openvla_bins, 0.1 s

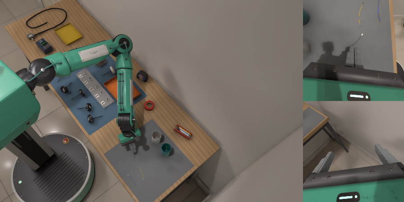R -509 627 980, 78 31 55, -3 89 -45, 110. L -97 264 1401, 15 82 55, -90 34 -26, 0. Camera 1389, 4 -50 -87

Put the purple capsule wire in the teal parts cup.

128 128 128 128 128 128 255 131 125 125 123 125 116 0
